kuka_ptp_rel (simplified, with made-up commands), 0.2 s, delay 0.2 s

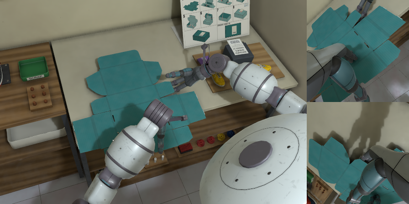R joints 77 48 -60 81 105 -57 101, 823 -178 894, 9 99 -13, 24 -15 -96, 119, tips 21 -14 152, 30 130 153, 6 130 155. L joints 58 17 -47 114 25 -108 46, 587 -34 843, -31 4 -95, -94 14 31, 119, tips 21 14 152, 30 -130 154, 6 -130 155. Torso joints 464. Base. Camera -12 283 1995, 54 -26 -80, -35 -94 7

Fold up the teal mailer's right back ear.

R: PTP_REL {A1 -0.09, A2 -0.05, A3 -0.03, A4 -0.09, A5 0.02, A6 0.03, A7 -0.08}
L: PTP_REL {A1 6.50, A2 0.51, A3 -2.30, A4 -7.57, A5 7.33, A6 1.52, A7 1.30}
L: SET_middle({middle_x 0.0, middle_y 1.5, middle_z 0.1})
